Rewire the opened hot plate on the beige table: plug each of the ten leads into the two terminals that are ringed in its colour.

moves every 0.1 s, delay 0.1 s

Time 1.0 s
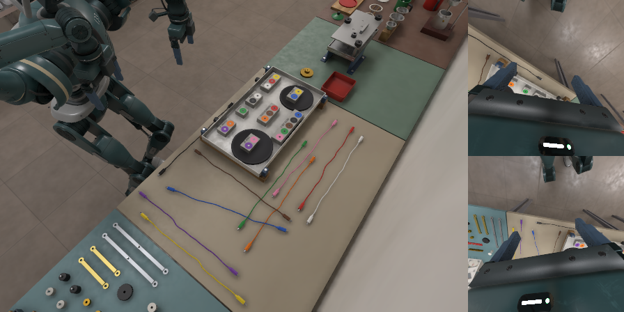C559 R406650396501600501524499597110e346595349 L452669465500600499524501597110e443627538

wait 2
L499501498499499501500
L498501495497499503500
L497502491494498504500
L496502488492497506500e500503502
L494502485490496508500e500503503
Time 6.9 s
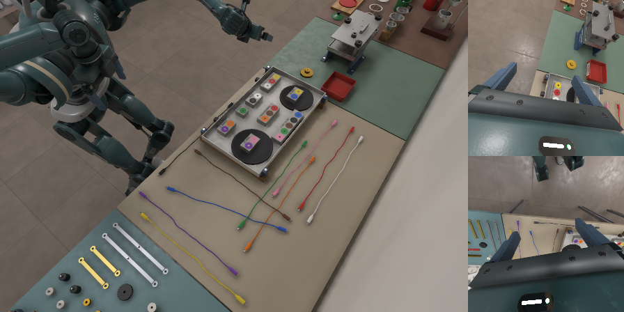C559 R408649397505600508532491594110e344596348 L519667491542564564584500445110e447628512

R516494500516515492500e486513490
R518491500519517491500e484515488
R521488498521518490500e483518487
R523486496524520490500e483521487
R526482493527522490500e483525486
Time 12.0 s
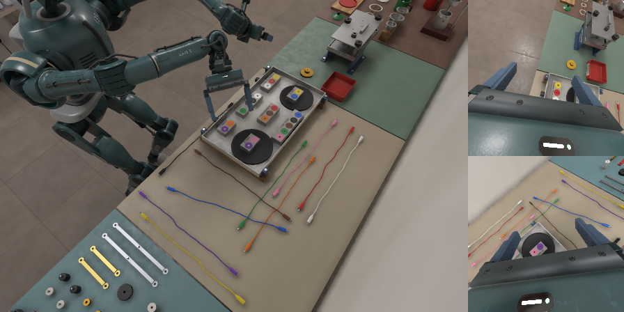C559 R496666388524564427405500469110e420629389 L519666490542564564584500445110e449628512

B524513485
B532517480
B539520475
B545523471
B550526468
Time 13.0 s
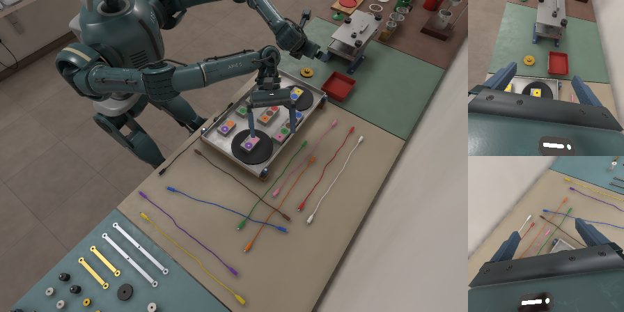C559 R530667366508564424401500490110e457628383 L575667461555564554570500429110e514628496

B558529463
B554527465
B549525468
B544523471
B538520476
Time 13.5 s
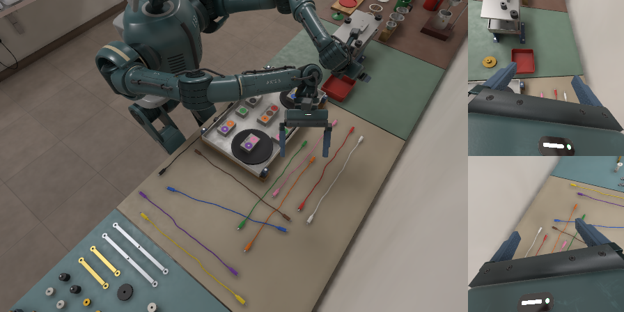C559 R549667349498564423400500503110e478629376 L606667437561564546560500420110e549628480

B531516480
B523512485
B515508490
hold
hold
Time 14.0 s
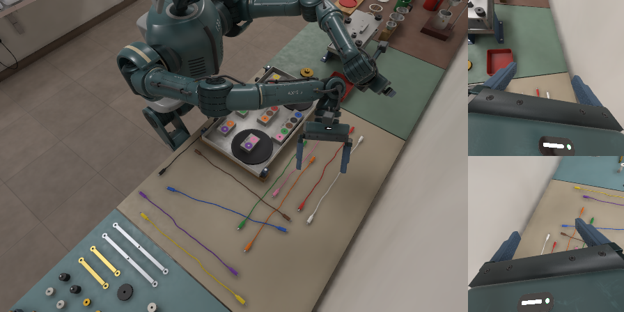C559 R556667340493564424400500509110e486629372 L619667425564564542555500416110e562628473

hold
hold
hold
hold
hold
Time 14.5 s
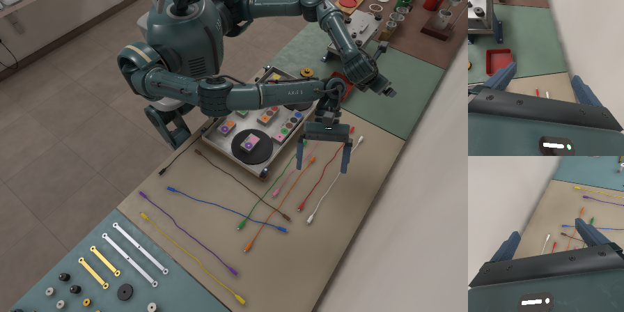C559 R556667340493564424400500509110e486629372 L618667425564564542555500416110e561628473

R500507500500500500460 L500507500500500500460
R500516500500500500460 L500516499500500500460
R499530499500500500460 L500530498500500500460
R498542498500500500460 L500541498500500500460
R498549498500500500460 L500549497500501500460
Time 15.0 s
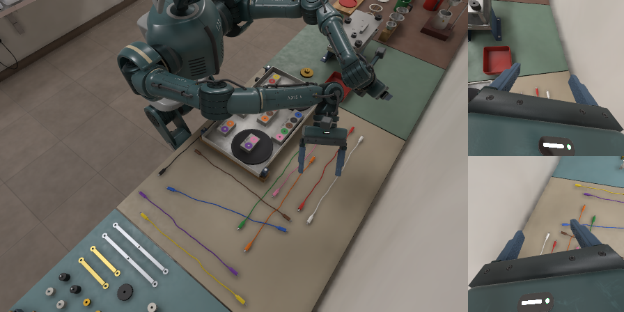C559 R556676340493564424400500509083e486635370 L618676424564564542555500416088e563634472

R499550498500500500460 L500551497499501500460
R499551499500500500462e505525501 L499552497500500500460e499524493
R498551499e506525503 L499551497500500500467
R498548499e505527503 L499548497
R498545499501501500500e503526505 L500544498
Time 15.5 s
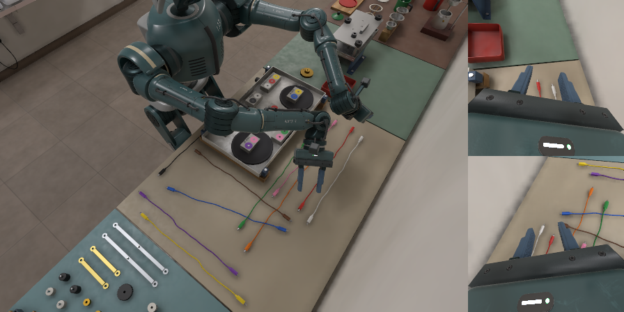C559 R555704339492564423400500510038e489649370 L618704423565564542554500416043e563648468

R499533499 L499533498500501500500
R500519499 L499520499
R500509500 L499509499
L500502499
R500500500
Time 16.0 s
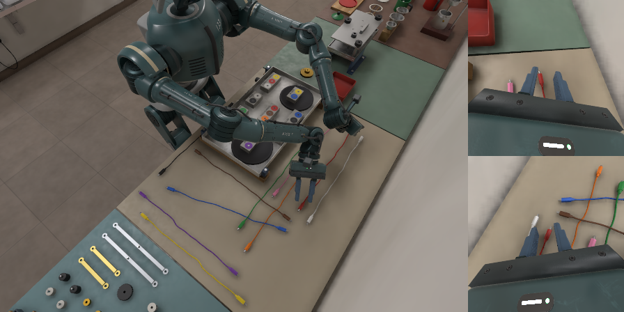C559 R555717339492564424401500511032e490656372 L618717422565564541553500416032e561655466

hold
hold
R501503499500500500497 L500503501500496501491
R502508498 L500508502500492501500
R502513498 L499513501499490500500
R502515497 L499515501499489500500
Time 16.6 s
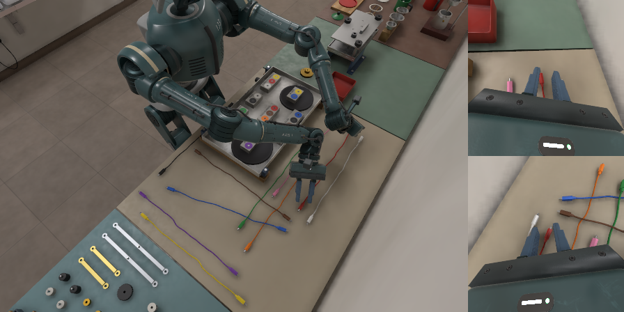C559 R555720338492564424401500511029e490658373 L618720423561565546560500420023e559659462

R502516498 L499516502500492500500
R501516499 L499516501500496500500
R501513500 L499513500
R500508501 L500508500
R500504500
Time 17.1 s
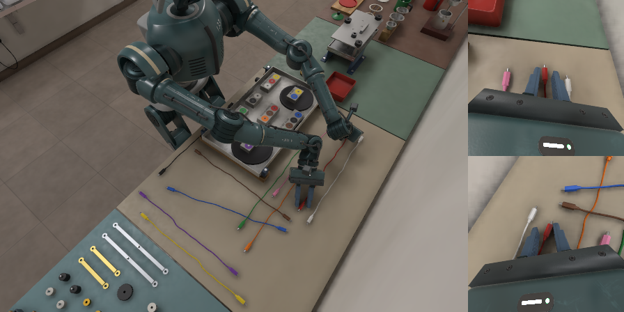C559 R556727337492564424401500511029e491664376 L617728423556565552568500427023e553666456

hold
R500504500501499500472 L500501499500500500477
hold
hold
L501500500
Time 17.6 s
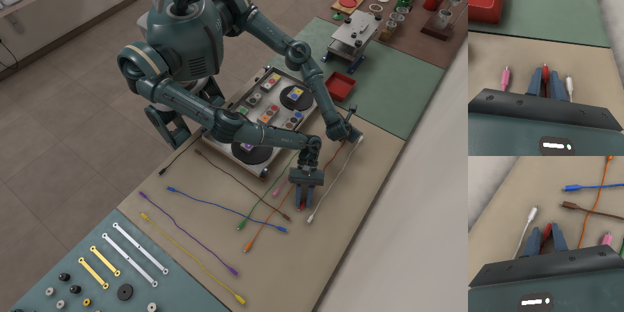C559 R556727337493564423401501510015e491663376 L617728423556565552568500427011e553666456

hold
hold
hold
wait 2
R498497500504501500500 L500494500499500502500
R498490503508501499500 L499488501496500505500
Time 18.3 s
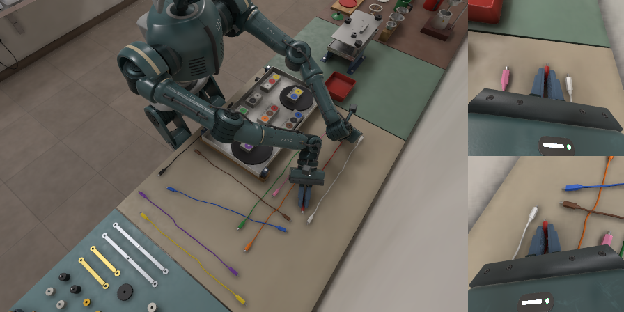C559 R556727338493566425401500510009e491663375 L617727423555566551568500427009e554665457

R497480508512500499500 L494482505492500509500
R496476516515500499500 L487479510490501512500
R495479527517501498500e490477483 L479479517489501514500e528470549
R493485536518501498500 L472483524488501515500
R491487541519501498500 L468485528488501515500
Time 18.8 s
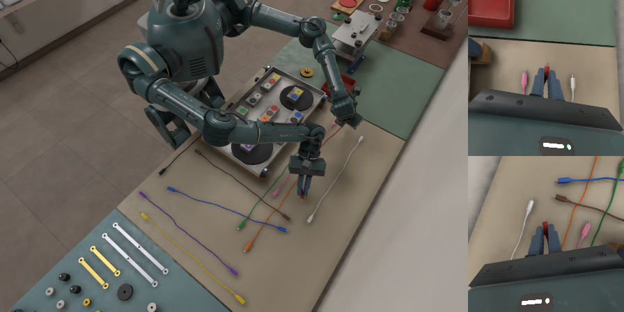C559 R554717349495584446401501511010e485652365 L608717430540585535566500425009e568651480

R490488542519501498500 L467485528488501515500
R491488542519500498500 L466485528488501516500
R491489543520500499500 L465485529488501516500
R491489543519501499500 L466485529488501515500
R491489543519501498500e491500492 L467486528488501516500e495497552
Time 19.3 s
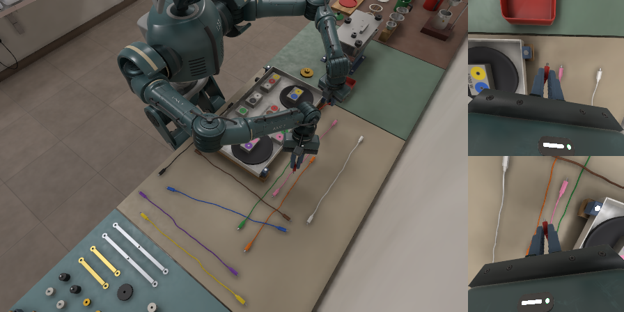C559 R549710373498598480401501512009e479650359 L590708445515598513565500424009e572648512

R491489543519501498500e491502491 L467486528488501516500
R491488542519501498500e492504492 L466485528488501516500
R491489542519500498500 L466486528488501516500
R491489543520500498500 L466486528488502516500
R491489543519500498500 L466485527488502516500
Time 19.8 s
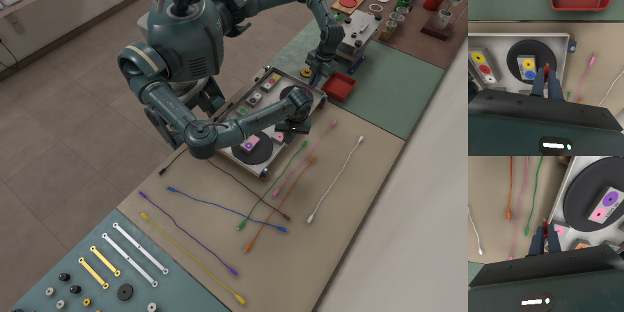C559 R544703397503599516401501513009e475653355 L572700461487599489563500422009e564649539

R491488543519501498500 L466485528488501516500
R491488543519501498500 L467485528488501516500
R491489543519500497500 L467485528489502516500
R491489543519500497500e496515499 L466486527489502516500
R492489541519500498500e495515499 L467488526489501516500
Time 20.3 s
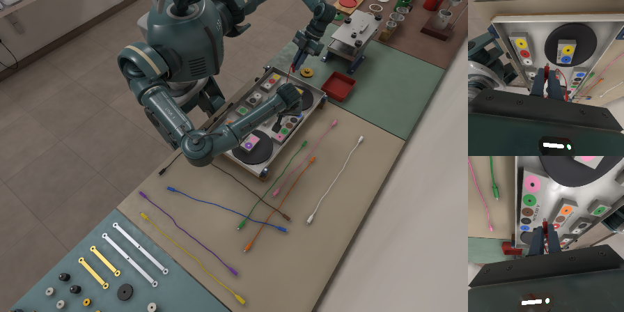C559 R539698418507588547401501514009e473660354 L555693474462588471561500421009e552650558

R494493534515500498500 L474499520491501513500
R496499525510500499500 L480513511494501508500
R499509521505500499500 L483523500497501504500
R502518519 L485526493
R502518515500500500500 L488521492
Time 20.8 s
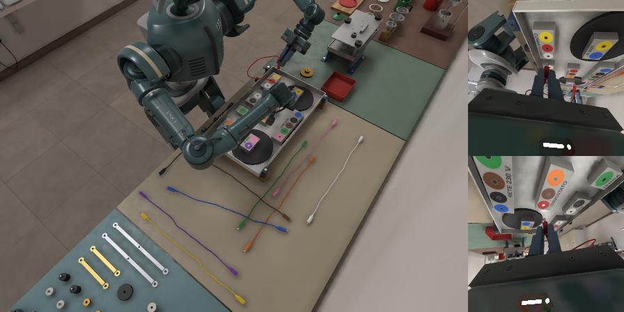C559 R537699436510577563401501514009e473668356 L541699480448576461560500420009e540650568

R501514511 L491514494
R501507506 L495507496
hold
hold
hold
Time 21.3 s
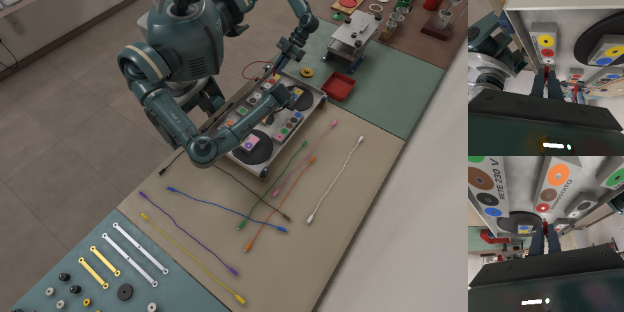C559 R538703439509577563401501514009e474670358 L539703478448576462560500420009e541651568

hold
hold
R499503497 L498505501500499500500
R499507496 L496509501500498500500
R499509498 L497510501500498500500
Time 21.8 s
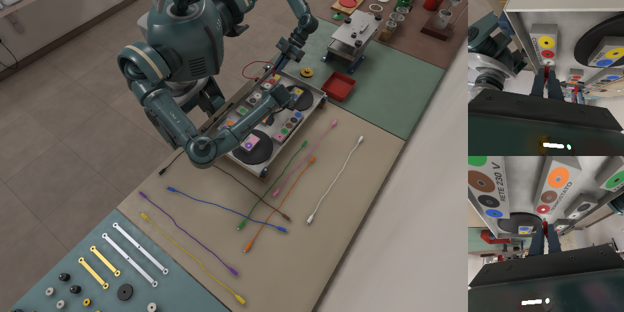C559 R538704438509577563401501514009e473671357 L538705478449576461561500421009e540650568

R500510499 L500510500
R500509499 L500510500
R500508500 L500508500
R500508500 L500508500
R500509500 L500509500
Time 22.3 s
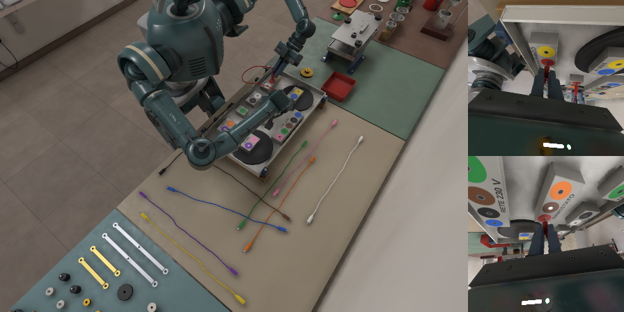C559 R538709438510577564401501514009e473674358 L538710478449576460561500421009e540651568

R500513500500500501500 L500512500
R500517499 L500515500
R500515498 L500513500
R499514498
hold
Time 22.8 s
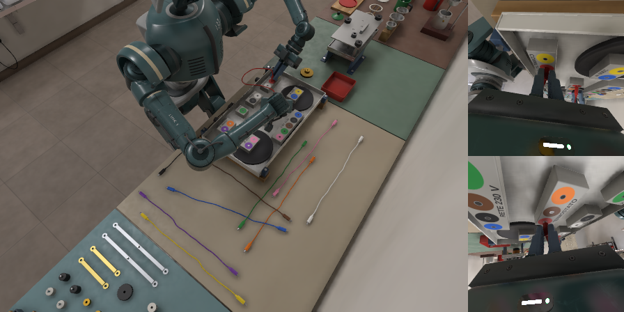C559 R538711438510575565401501514009e472676358 L538712478448575459561499421009e541651567

hold
L501510501499500503500
L502512501496500507500
L502512501497500504500
L502511501500499500500
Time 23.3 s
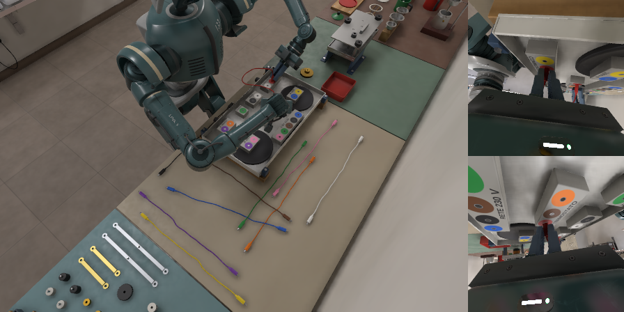C559 R538711438510575565401501514009e472676358 L538713478442568455561500421009e541651567

hold
hold
R500505499499500501500 L501505501502500499500
R500501499500500501500 L500501500501500500500
R500500499 L500500500
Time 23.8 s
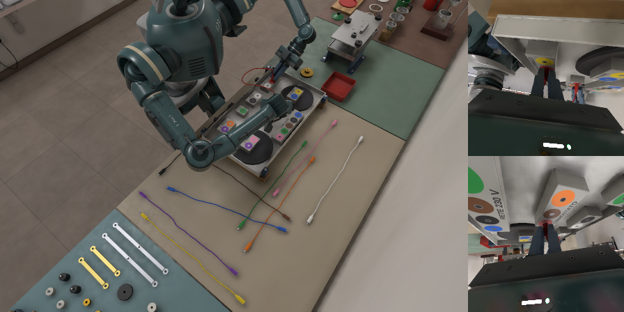C559 R538711438510575566401501514009e471677358 L538713478442568454561500421009e541651567

R500500499499500501510 L500500500501500500510
R500500500499500500507 L500500500500500500507
hold
R500500500500500500500
R500500499 L501500501
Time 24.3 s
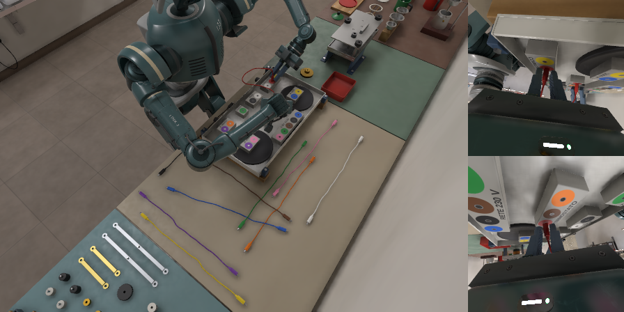C559 R538711437510575565401500514016e472676358 L538713478442568455561500421016e541651567

R499497496e499495497 L503497502
R499492493 L506493505
R498485487 L512486509
R497479482 L517480512
R497478481 L517474513e493500506
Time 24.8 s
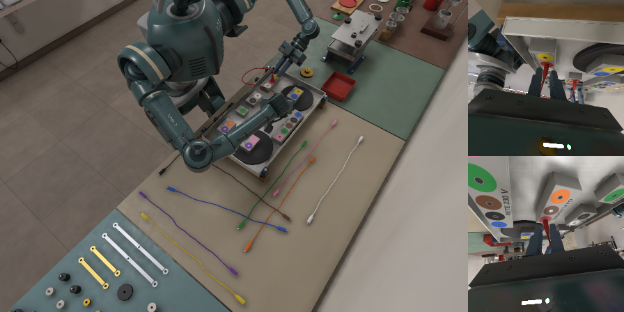C559 R537705432510575565401500514016e469672355 L543707482442568454562500421016e539650569

R498482483 L514468511e494501505
R499489488 L510462507501500500500e496501503
R500495491499500501516 L507460502501500499516e500500500
R500500485495500501500 L511468496503501496500e509501494
R500502474491500501500 L517480491506502493500
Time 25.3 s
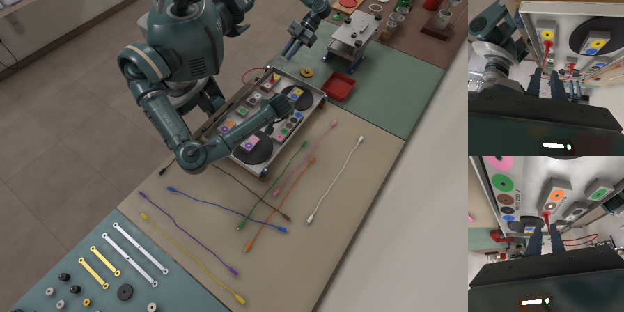C559 R536699424509577563401500514027e467668352 L549687485444571456561500421028e538651569

R501503462487500502500 L525494485508502490500
R501503453484500502500 L531504481510502487500
R501504450483500502500e496480494 L533509480510503485500
R501504450483500503500e497478495 L533510480510503484500
R502504450482500503500 L534510478511502484500
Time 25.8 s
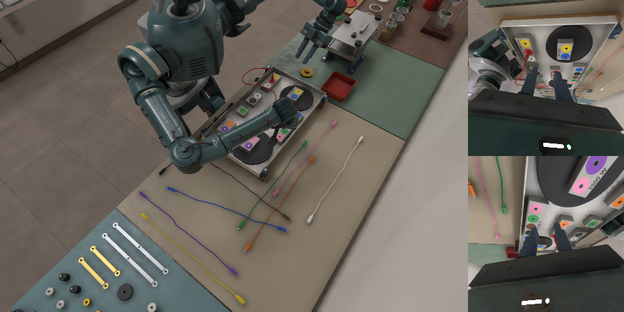C559 R536701399506592538401500514032e465658348 L566688475462589473557500418032e554649555

R502504452482500502500 L533510477511502484500
R503503453483500502500 L531509476510503484500e522493465
R504503454482500503500 L531509476510503484500
R505503456482499503500 L530509474509502484500
R506503458482499502500 L529510473509502484500
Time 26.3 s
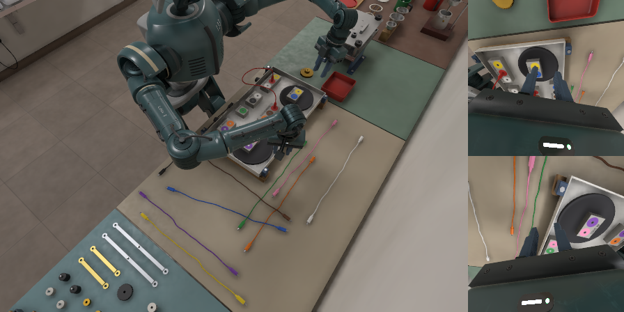C559 R538703373500600506401500514032e466651349 L584693462489599494553500415032e566647535

R507503459482500502500 L528510471510503483500
R508504460483500502500 L527510469510503483500
R509504461483500502500 L526510468509503483500e508493457
R510503463482500502500e512492509 L525510467509503483500
R510502465482500502500 L525509466508503483500
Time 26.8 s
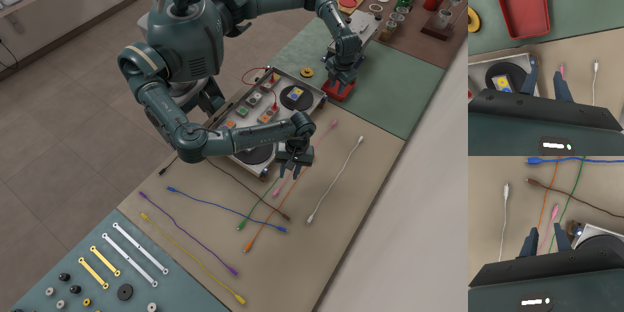C559 R542705351496596473401500514032e471648352 L599699444521597512549501413032e572644510

R512502466482500502500 L524509464508503483500
R513504467483499502500 L523510462508503483500
R513504468483499502500 L522510461508503483500
R513504469482500502500 L521511461508503483500
R514504470482500502500 L520510460508503483500
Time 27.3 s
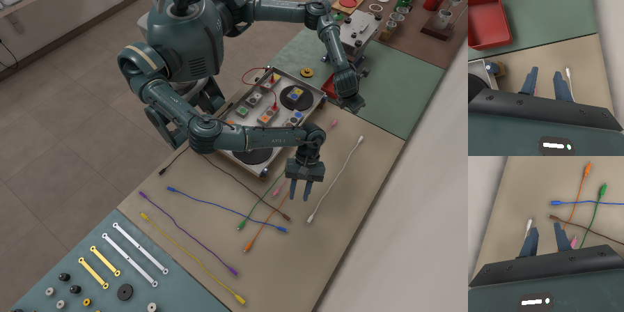C559 R548706334492583445401500514032e478648358 L610703426548585524545500410032e570646488

R514504473483499502500 L520510461507503483500
R513504475485499502500 L518509464506503484500
R510503482489500501500 L512507474505502489500
R506502490493500500500 L508504483503501493500
R503500496 L504502493501501496500
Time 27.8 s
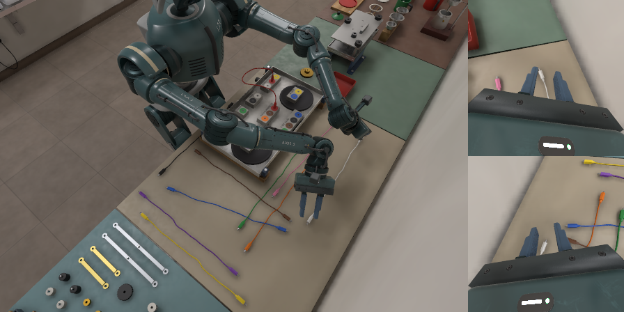C559 R555707321490565425401500514032e488655369 L620707407569565531541500409032e556654458

R501500499499500500500 L501502499
hold
R500501500
hold
hold
B500505500
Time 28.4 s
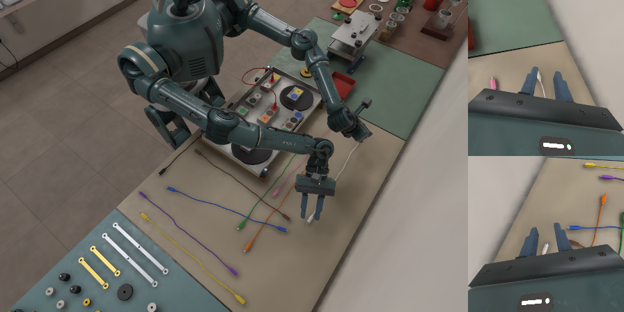C559 R555707320490564424401500514032e488655370 L620708407570564531540500409032e556655458

B499512501
B499517501
B500515501
B500508500
hold
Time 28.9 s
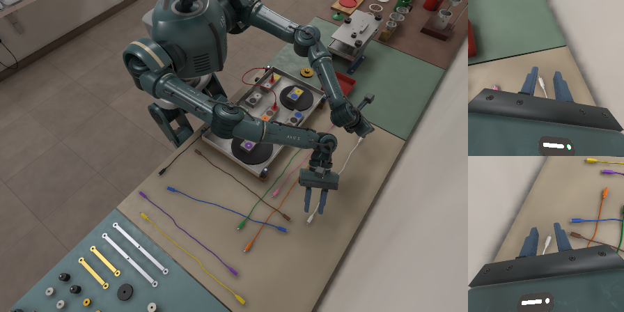C559 R560707326490564424401500513032e492655375 L624708413570564531541500409032e560655464

hold
hold
hold
hold
hold
R500504500e500504500 L500504500e500504500
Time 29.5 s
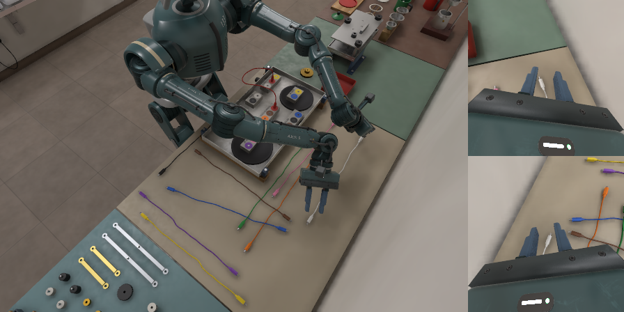C559 R559707326490564424401500513032e492655375 L624708412570564531541500409032e560655463

R500512500e500512500 L500512500e500512500
R500519500e500519500 L500519500e500519500
R500521500e500520500 L500521500e500519499
R500517500e500518500 L500518500e500518500
R501510500e500511500 L500510499e500512500
